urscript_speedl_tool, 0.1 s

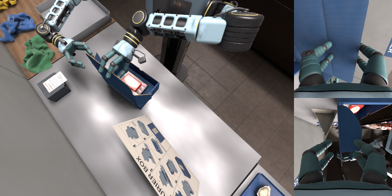R -305 553 376, 83 20 -53, 54 -3 84, 51, tips 19 -34 131, 19 34 131, -19 34 131, -19 -34 131. L -152 467 250, -58 38 -72, -24 -92 -30, 53, tips 18 35 131, 19 -34 131, -19 -34 131, -19 35 131. Base. Camera 1577, -2 95 31, 100 2 0

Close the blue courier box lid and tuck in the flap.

speedl(in_tool([0.000, 0.000, 0.000, 0.00, 0.00, 0.00]), a=5) # right
rq_move(138) # right
set_thumb([0.000, 0.000, 0.000]) # right
set_index([0.000, 0.000, 0.000]) # right
set_middle([0.000, 0.000, 0.000]) # right
set_ring([0.000, 0.000, 0.000]) # right
speedl(in_tool([0.001, -0.007, -0.014, -0.53, 0.03, 0.06]), a=5) # left
rq_move(138) # left
set_thumb([0.000, 0.000, 0.000]) # left
set_index([0.000, 0.000, 0.000]) # left
set_middle([0.000, 0.000, 0.000]) # left
set_ring([0.000, 0.000, 0.000]) # left
set_base([0.000, 0.000, 0.00])
